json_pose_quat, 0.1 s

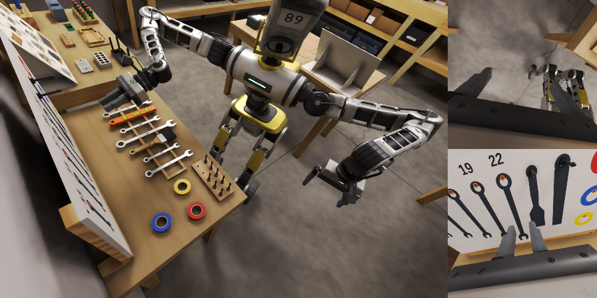R 522 -319 284, 92 -25 -30, -26 -97 0, 26. L 286 391 212, 0 0 -100, 0 -100 0, 110. Base. Camera 753 215 760, -56 -25 -79, -57 81 16
{"right": {"position": [0.522, -0.319, 0.284], "rotation": [0.076, 0.799, -0.107, 0.587], "gripper": 0.026}, "left": {"position": [0.286, 0.391, 0.212], "rotation": [0.000, 1.000, 0.001, 0.000], "gripper": 0.110}, "base": [0.000, 0.000, 0.000]}

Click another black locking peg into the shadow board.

{"right": {"position": [0.493, -0.266, 0.244], "rotation": [0.064, 0.867, -0.115, 0.481]}, "left": {"position": [0.286, 0.392, 0.212]}}
